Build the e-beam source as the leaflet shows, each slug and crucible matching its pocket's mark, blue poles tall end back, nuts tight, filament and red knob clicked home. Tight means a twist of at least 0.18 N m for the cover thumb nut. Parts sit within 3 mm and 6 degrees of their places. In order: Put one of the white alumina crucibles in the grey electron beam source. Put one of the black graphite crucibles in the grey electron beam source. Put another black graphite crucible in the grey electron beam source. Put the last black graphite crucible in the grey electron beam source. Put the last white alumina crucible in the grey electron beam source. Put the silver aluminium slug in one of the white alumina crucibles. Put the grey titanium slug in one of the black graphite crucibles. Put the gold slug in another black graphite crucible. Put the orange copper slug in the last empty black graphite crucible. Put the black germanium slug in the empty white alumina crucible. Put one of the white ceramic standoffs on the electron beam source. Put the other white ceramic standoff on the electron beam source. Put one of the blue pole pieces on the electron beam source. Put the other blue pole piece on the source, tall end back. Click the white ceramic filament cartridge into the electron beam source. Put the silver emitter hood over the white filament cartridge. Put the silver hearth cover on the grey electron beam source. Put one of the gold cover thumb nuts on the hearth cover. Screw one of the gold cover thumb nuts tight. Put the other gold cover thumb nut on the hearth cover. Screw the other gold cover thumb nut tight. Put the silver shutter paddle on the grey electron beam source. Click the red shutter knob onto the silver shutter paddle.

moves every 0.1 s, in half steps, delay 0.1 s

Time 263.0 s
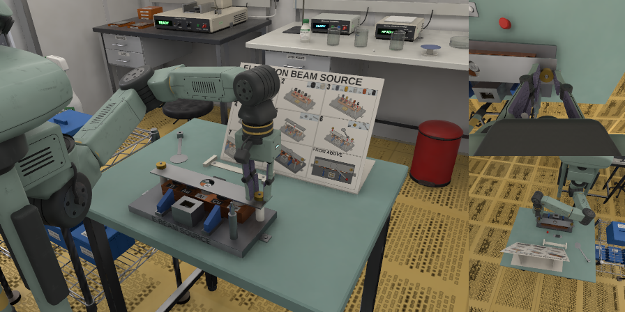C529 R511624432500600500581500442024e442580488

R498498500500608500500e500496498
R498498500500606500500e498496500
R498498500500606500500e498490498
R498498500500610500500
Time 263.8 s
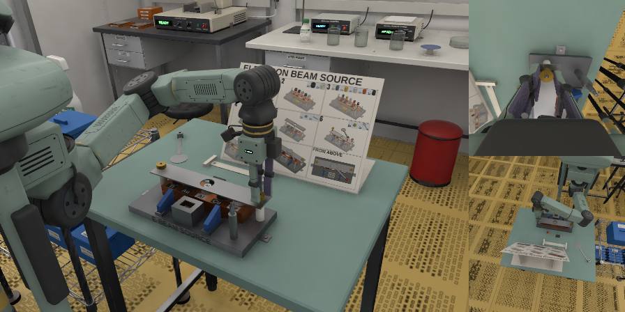C529 R511624432500600500446500416024e444584488

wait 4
R498496500
hold
hold
R498496500500500500510
R500496500500500500507
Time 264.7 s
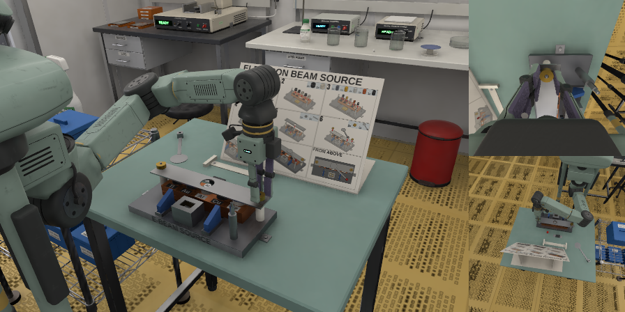C529 R511624432500600500445500417024e444585488

hold
hold
R500502500500484500500
R498500500500444500500e488474498
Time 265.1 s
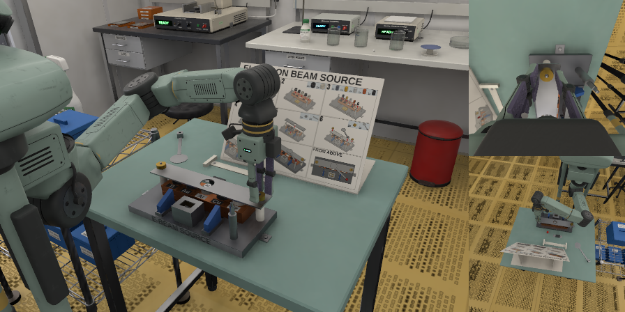C529 R511623432500600500446500416031e444585488

R498500500500408500500
R500500500500396500500
R502500500500396500500
R500500500500396500500
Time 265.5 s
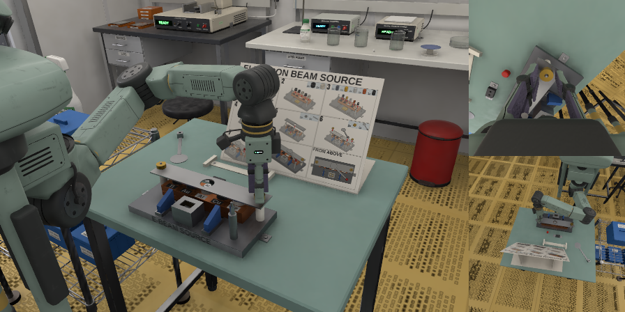C529 R511623432500600500517500402031e441576487

R500498500500392500500
R500498500500394500500e492484497
R500500500500396500500
R500502500498396500500e498496500
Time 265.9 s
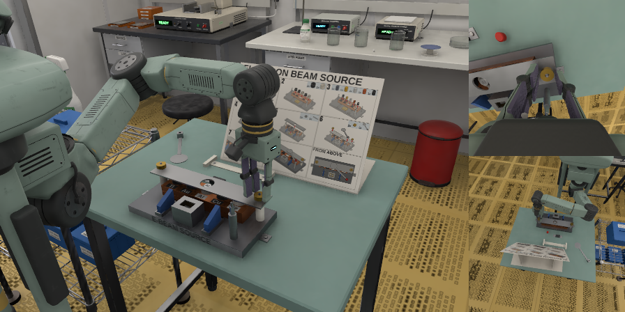C529 R511623432500600500582500443031e439571485

R500500500500392500500e498500502
R500500500500394500500e502506502
R500500500500396500500e500500500
R500498500500396500500e500500500
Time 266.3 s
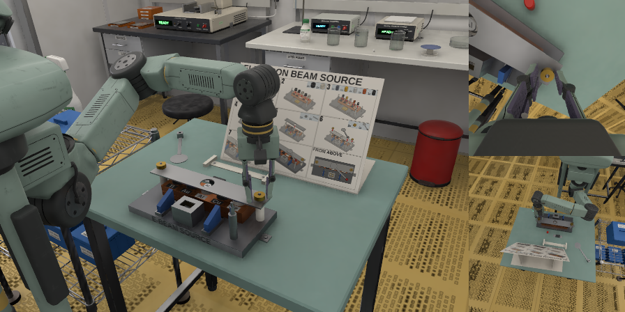C529 R511623432500600500598500518031e439571486

R500500500500392500500e500500500
R500500500500394500500e500504502
R500500500500394500500e500500500
R500500500500396500500e500502500
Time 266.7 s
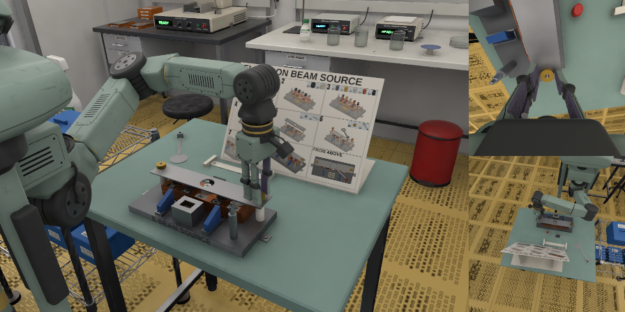C529 R511623432500600500555500584031e439571486

R500500500500396500500e500500500
R500500500500392500500e502506502
R500500500500394500500e500500500
R500500500500394500500e496490497
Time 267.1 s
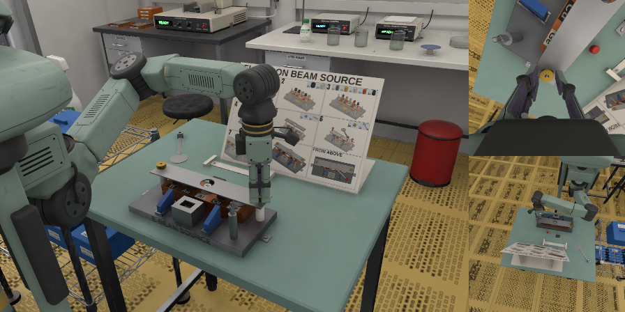C529 R511623432500600500480500598031e439572486

R500500500500396500500e498496500
R500500500500396500500e498498500
R500500500500394500500e502504500
R500500500500394500500e500498500
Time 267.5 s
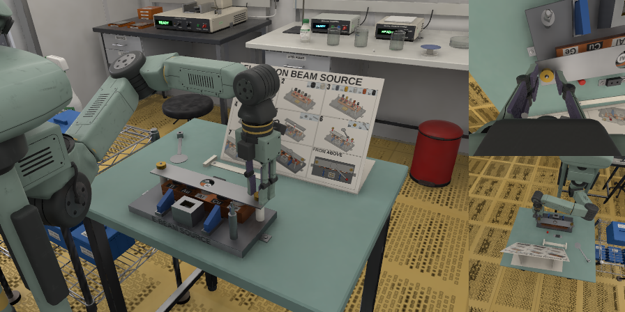C529 R511623432500600500422500562031e438571485

R500500500500412500500e504510503
R498500500500450500500
R500500500
R500500500500498500500
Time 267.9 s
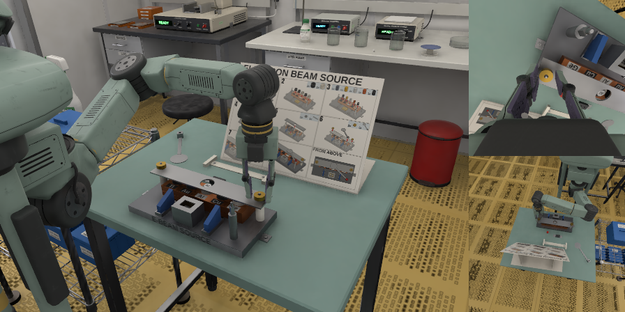C529 R511623432500600500401500516031e439572486

R500500500500500500483
hold
hold
hold
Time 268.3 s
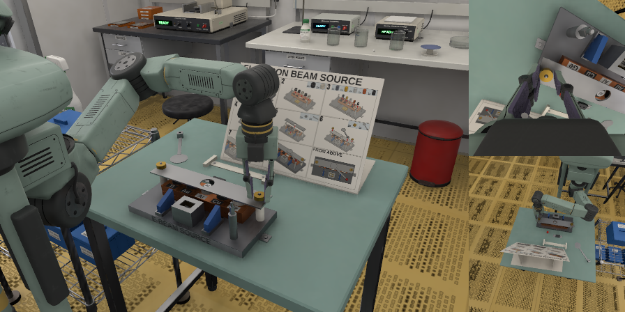C529 R511623432500600500401500516025e439572486

hold
hold
R500500500500516500500
R500500500500554500500e511526506
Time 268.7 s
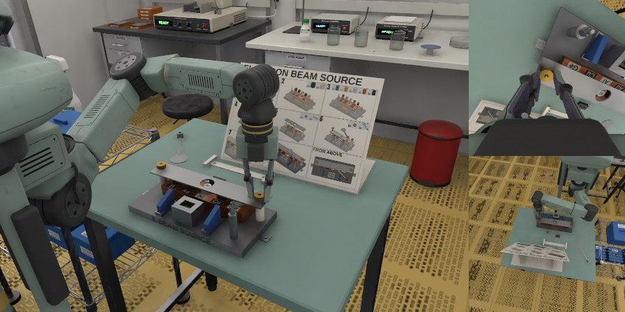C529 R511623432500600500402500518024e439572486

R500500500500586500500
R500500500500598500500
R500500500500598500500
R500500498500598500500e504506501
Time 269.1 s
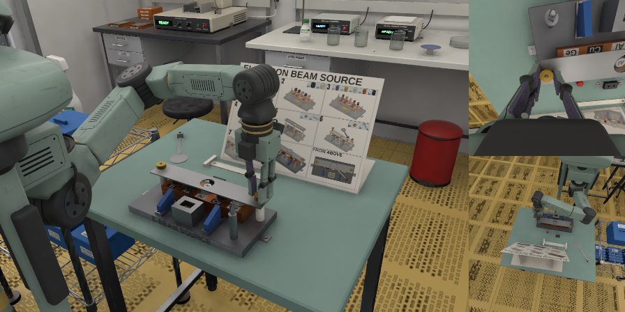C529 R511623432500600500436500577024e442580488

R500500498500602500500
R500500498500600500500e502504500
R498500498500598500500e500496498
R498500498500600500500e502500498
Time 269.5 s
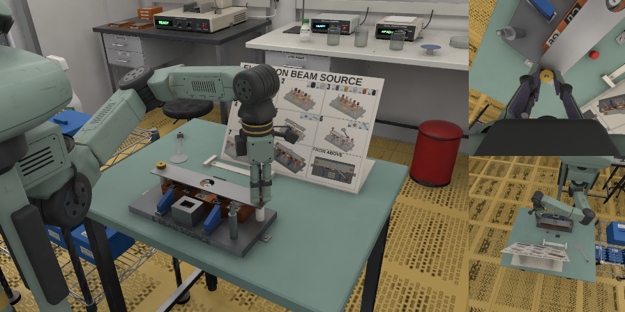C529 R511623432500600500496500600024e442580488

R498500498500602500500e500496498
R498500498500600500500
R498500498500602500500e498492498
R498500498500602500500
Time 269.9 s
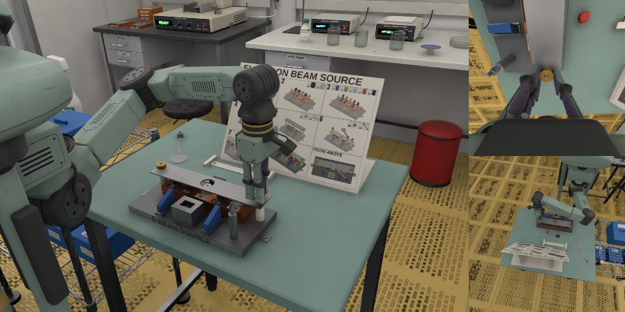C529 R511623432501600500566500575024e442581488

R498500498500598500500e504504499
R498498498502602500500e500494498
R498498498502600500500
R498498498500600500500e498492498
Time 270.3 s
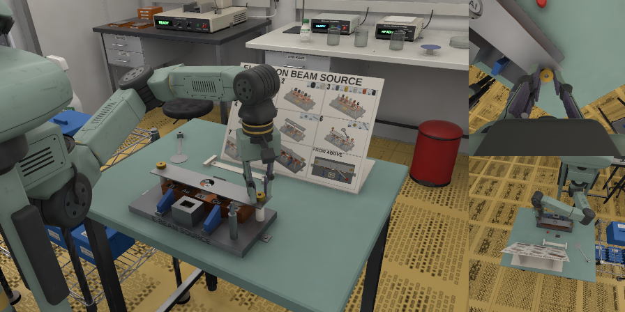C529 R511623432500600500599499510024e442580488

R496498497500592502500e496490499
R496498497500576502500
R496498499500562502500e504508501
R496498499500558502500e496488497
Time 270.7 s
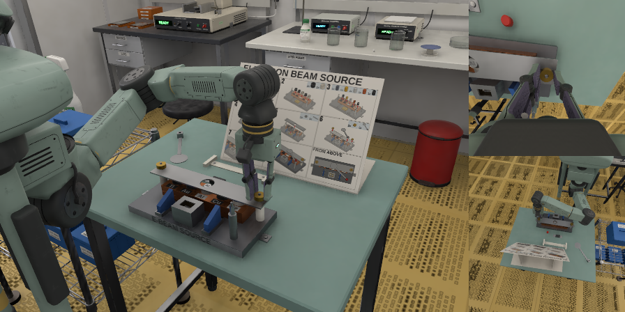C529 R511623432500600500587500450024e442580488

R498498500500556500500
R498498500500556500500e502504500
R498498500500556502500
R498498500500556500500e500498500
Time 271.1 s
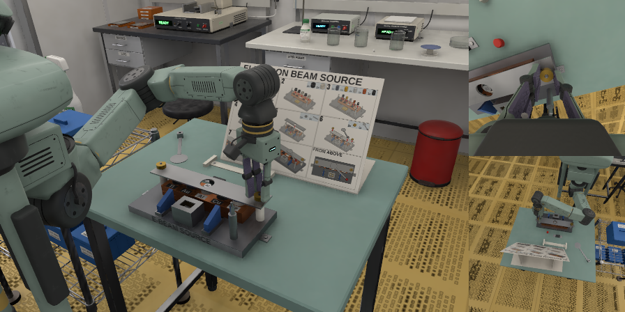C529 R511623432500600500555500416024e442581488

R498498500500556500500e494484497
R498498500502558500500
R498498500502552500500
R500500500500538500500
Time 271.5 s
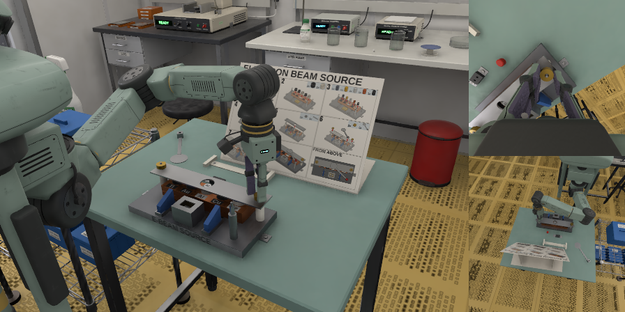C529 R511623432500600500517500402024e442581488

R500500500500524500500
R500500500500522500500
R500500500500520500500
R500500498500520500500e498494500
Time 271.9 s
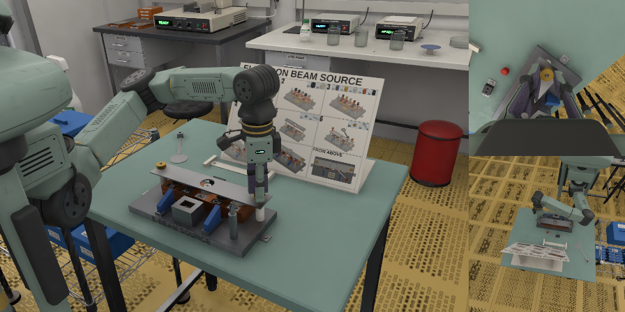C529 R511623432500600500502500400024e443582488

R500500498500518500500
Re496492499
hold
hold
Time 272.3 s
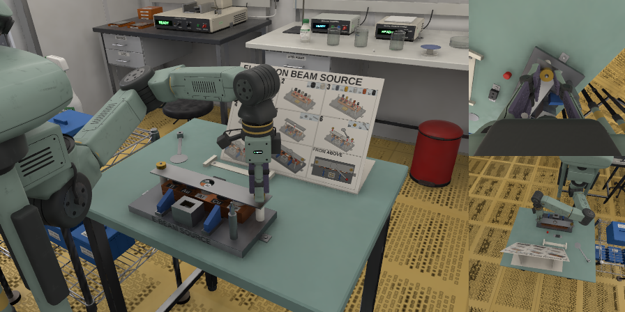C529 R511623432500600500494500400024e442581488

hold
R498500500500518500500
R498500500500534500500
R498500500500540502500
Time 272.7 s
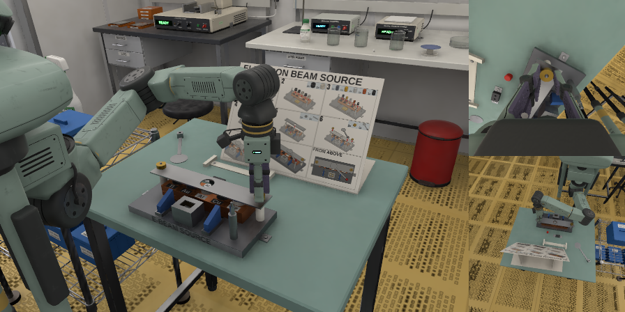C529 R511623432501600500486500401024e442581488

R498500500500540502500
R500500500500540500500
R500500500500538500500
R500500500500524500500
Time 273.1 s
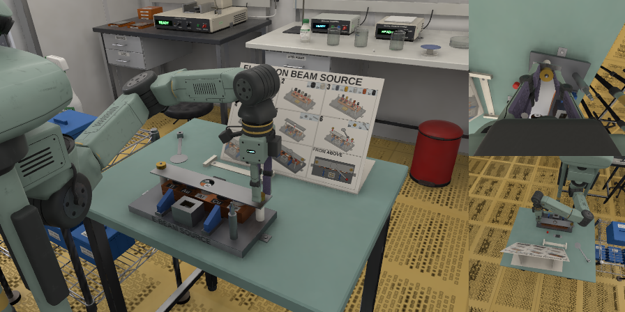C529 R511623432500600500458500409024e443584488

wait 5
R500502498
hold
hold
R500500500
hold
hold
hold
R500500500500500500510
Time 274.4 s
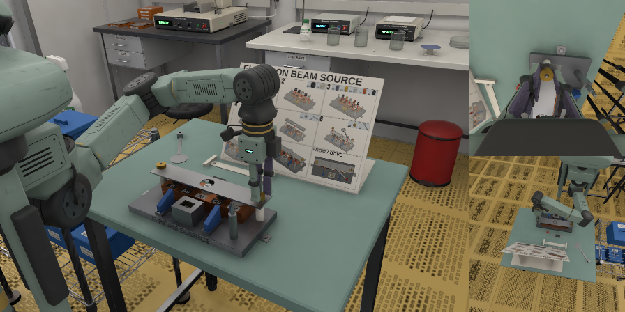C529 R511623432500600500452500412024e444585488

R500500500500500500507
hold
hold
R500500500500484500500
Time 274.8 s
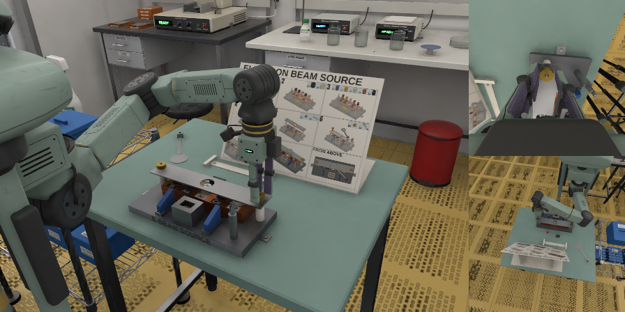C529 R511623432500600500452500412031e444585488

R500502498500446500500
R500502498500412500500
R498500500500398500500
R500498500500398500500
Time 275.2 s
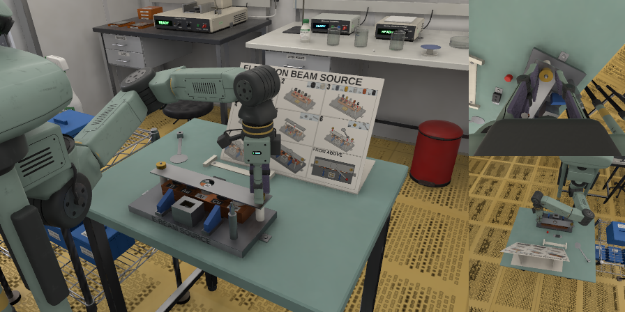C529 R511624431500600500496500400031e443582488

R500500500500396500500
R500500500500398500500
R500500502500400500500
R500498500498398500500e492484497
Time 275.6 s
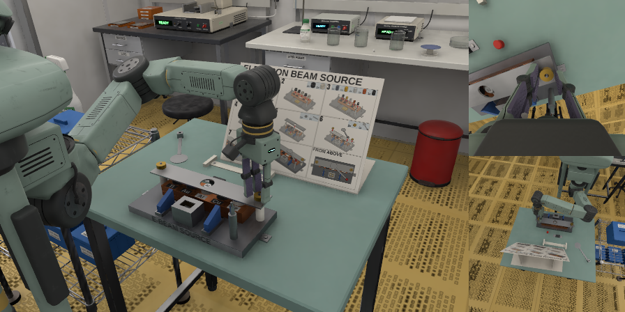C529 R511624431500600500567500426031e440574486

R500500500498398500500e494492499
R500500500500412500500e498498500
R500500500500454500500
R500500500500486500500
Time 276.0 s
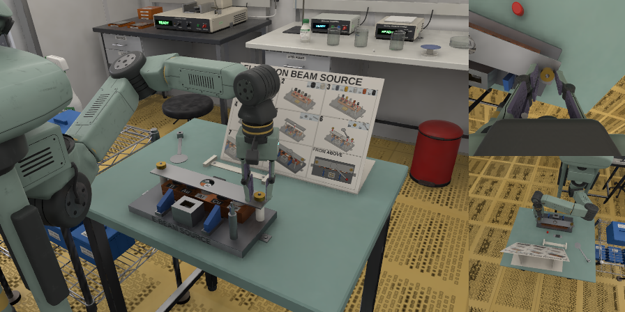C529 R511623431500600500599500484031e439571485

hold
R500500500500500500483
hold
hold
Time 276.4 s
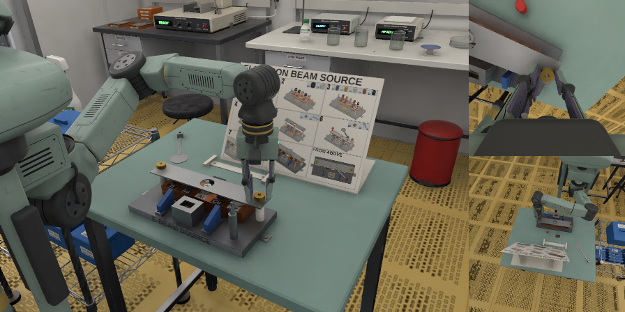C529 R511623432500600500599500485028e439571485

hold
hold
hold
R498500500500508500500
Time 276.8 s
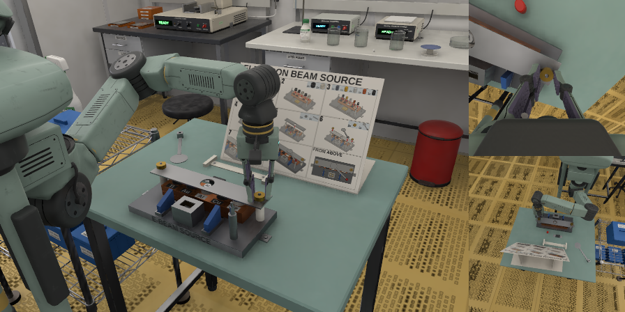C529 R511623432500600500599500485024e439571485

R498500500500522500500
R498500500500534500500
R498500500500540500500
R498500500500538500500
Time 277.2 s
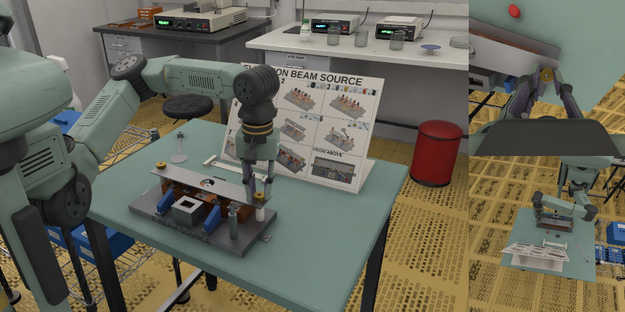C529 R511623432501600500594499466024e439573486

R498500500500528500500
R498500498500520502500
R498500498500516502500
R498500500500514500500
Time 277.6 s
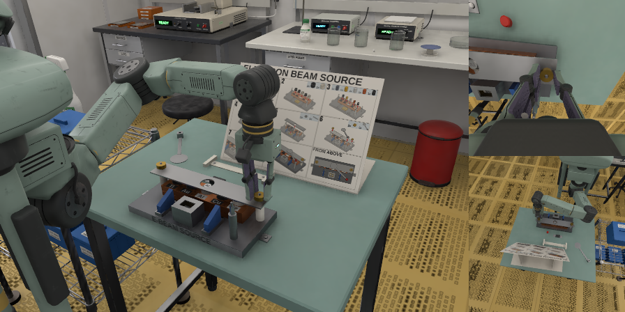C529 R511623432500600500588500453024e440575487

R498500500500514500500
R498500500500512500500
R498500500500508502500
hold
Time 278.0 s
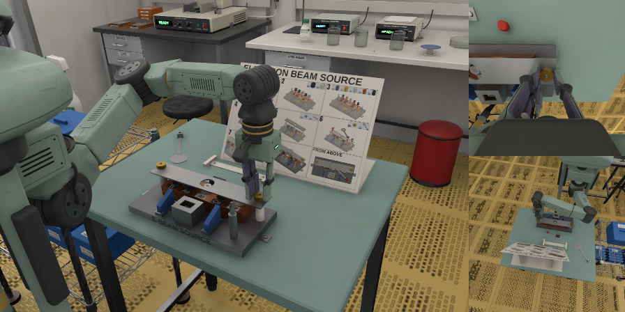C529 R511623432501600500584499446024e440576487

hold
R498500500500518500500
R498500500500534500500
R498500500500540500500
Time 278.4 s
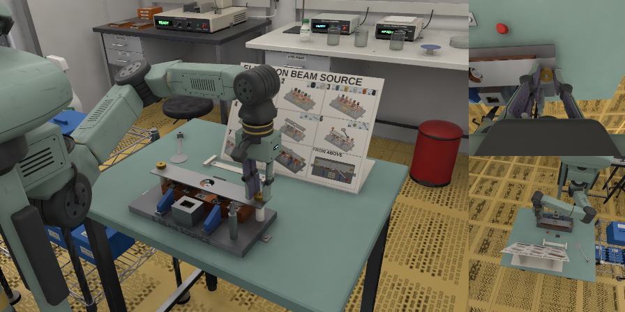C529 R511623432500600500579500439024e440577487

R498500500500542500500
R498500500500540500500
R500500500500536500500
R500500500500524500500
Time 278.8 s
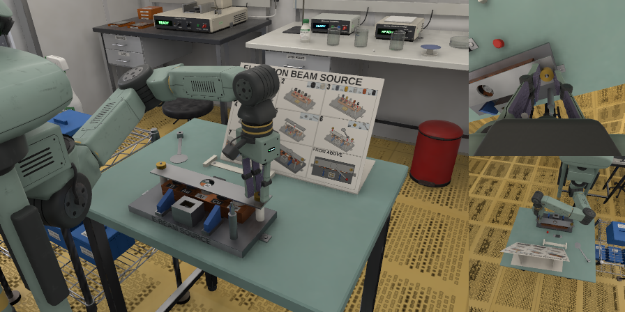C529 R511623432500600500559499419025e441580488

R500500500500512500500
hold
hold
R498500500500506500500
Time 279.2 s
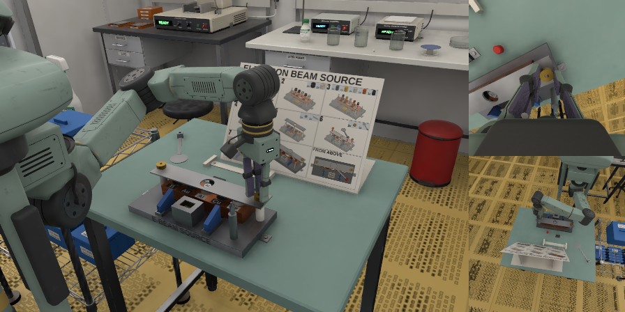C529 R511623432500600500552499415024e442581488

R498500500500512500500
R498500500500514500500
R498500500502514502500
R498500500502512502500
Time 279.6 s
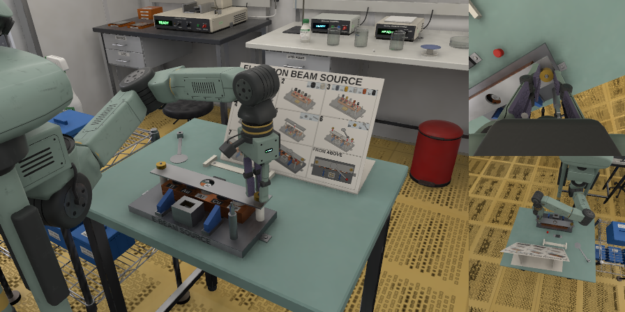C529 R511623432501600500545499411024e442582488

R498500500500508500500
Re498496500
R498500500500504500500
R498500500500506502500e496492499
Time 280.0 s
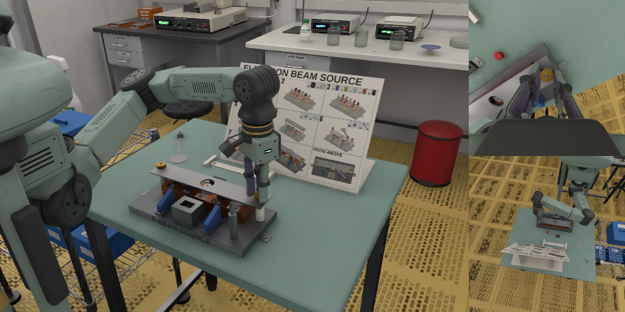C529 R511623432501600500541500409024e442581488

R498500500500508502500e496492499
R498500500500510500500e496488497
R498500500500512500500e494488499
R498500500500510500500
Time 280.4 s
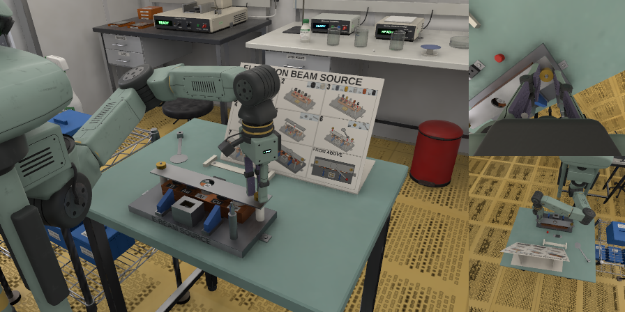C529 R511623432500600500536500407024e442580487

R498500500500508502500
R498500500500506502500
R498500500500506500500
R498500500500506500500
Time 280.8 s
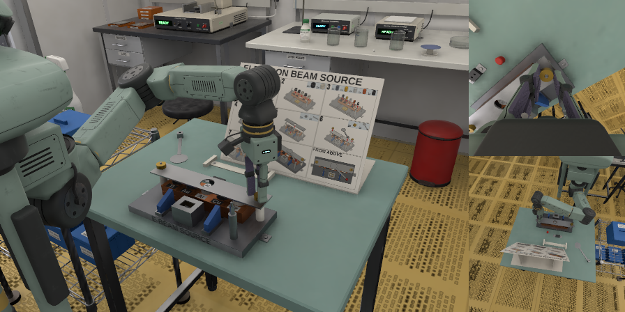C529 R511623432500600500530500405024e441579487

R498500500500506500500
R498500500500510502500
R498500500500512500500
R498500500500514500500
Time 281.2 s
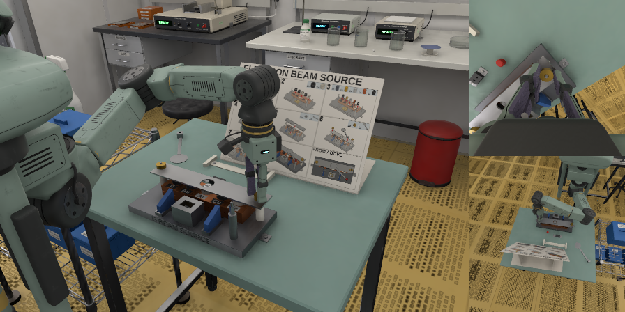C529 R511623432500600500525500403024e442580487

R500500500500514500500
R500500500500510502500
hold
hold
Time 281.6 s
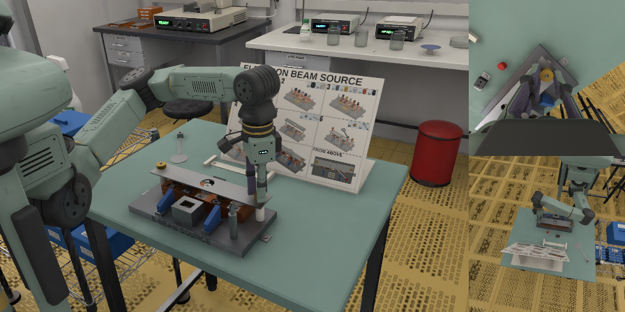C529 R511623432500600500519500402024e442580487

R500500500500502500510
R500500500500502500507
hold
hold
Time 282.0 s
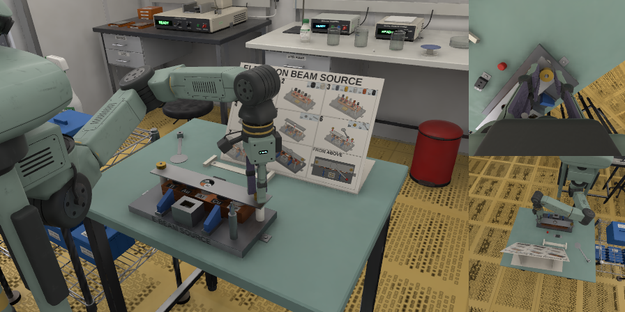C529 R511623432500600500518500402030e442580487

R500500500500492500500
R500500500500454500500
R500500500500420500500
R498498500500438500500
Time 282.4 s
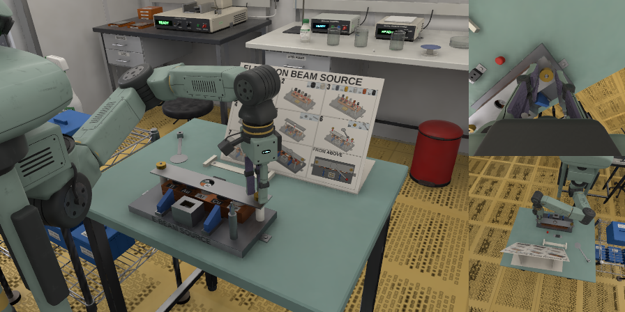C529 R511624432500600500540500408031e442579487

hold
R500500500
R500500500500500500483
R500500500
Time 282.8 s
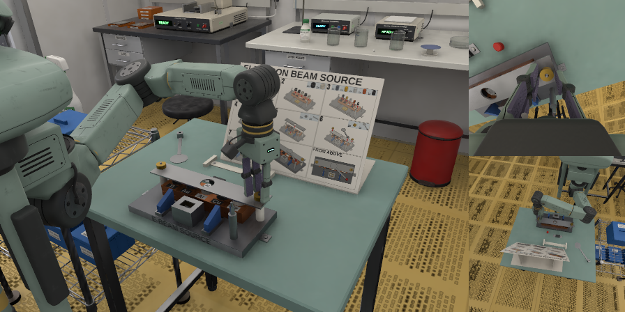C529 R511623431500600500556500417031e441576487

hold
hold
hold
hold
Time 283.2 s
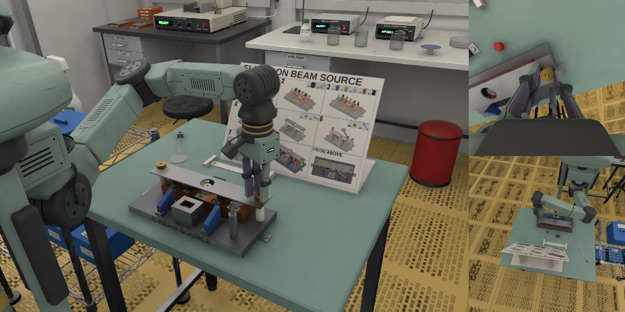C529 R511623432500600500556500417025e441576487

hold
hold
R500500500500524500500
R500500500500548500500
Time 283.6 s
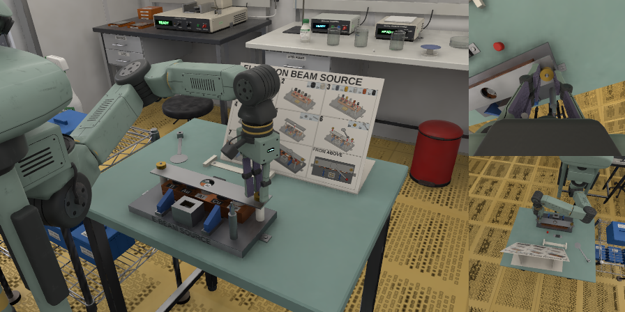C529 R511623432500600500555500416024e441576487

R500500500500558500500
R498500500500554500500
R498500500500542500500
R500500500500528500500
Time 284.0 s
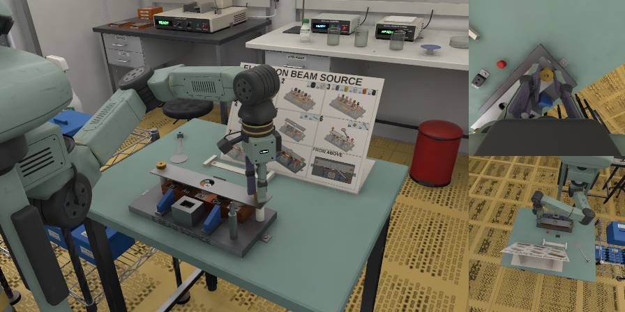C529 R511623432500600500516500401024e442581488

R500500500500522500500
R500500500500520500500
R500500498500520500500
R500500498500520500500
